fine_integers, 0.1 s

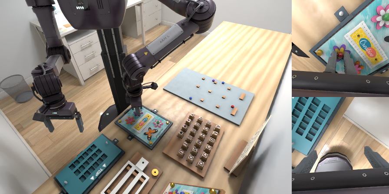R 519 -104 110, 17 -6 -98, -1 -100 6, 110. L 373 172 32, 0 0 -100, 99 10 0, 16. Base. Camera 876 243 646, -69 -4 -72, 0 100 -5
51917,-10398,10977,30736,-44,2652,11000,37346,17150,3194,-21017,-23346,54,1554,0,0,0

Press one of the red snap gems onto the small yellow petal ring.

51893,-10411,10967,30731,-43,2656,11000,37337,17162,3208,-21028,-23360,49,2787,8,-7,2
